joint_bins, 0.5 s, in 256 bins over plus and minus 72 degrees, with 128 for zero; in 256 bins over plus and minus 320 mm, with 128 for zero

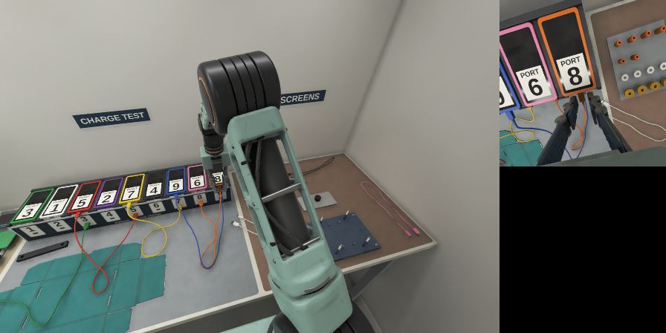R joints -17 37 -9 93 7 51 5, 557 95 124, 0 0 -100, 1 -100 0, 24. Torso joints 372. Base. Camera 2 114 697, 73 -19 -65, -25 -97 0

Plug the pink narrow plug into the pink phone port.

128 118 126 133 128 133 132 45 128 128 128 128
